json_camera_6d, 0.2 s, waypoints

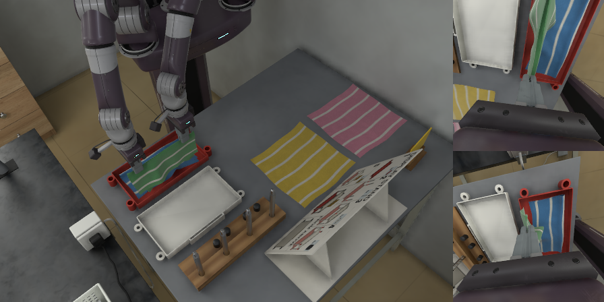R -266 49 1194, 8 60 80, -64 -58 51, 2. L -134 -44 1253, 7 61 79, -64 -58 50, 2. Base. Camera 1122, -8 -60 -80
{"right": {"position": [-0.266, 0.049, 1.194], "rotation": [-0.767, 0.548, -0.335, -0.637, -0.582, 0.506], "gripper": 0.002}, "left": {"position": [-0.134, -0.044, 1.253], "rotation": [-0.761, 0.546, -0.350, -0.645, -0.579, 0.499], "gripper": 0.002}, "base": [0.000, 0.000, 0.000]}

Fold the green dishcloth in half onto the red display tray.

{"right": {"position": [-0.272, 0.045, 1.198], "rotation": [-0.766, 0.549, -0.334, -0.637, -0.582, 0.505], "gripper": 0.000}, "left": {"position": [-0.139, -0.049, 1.257], "rotation": [-0.761, 0.547, -0.349, -0.645, -0.579, 0.499], "gripper": 0.000}, "base": [0.000, 0.000, 0.000]}
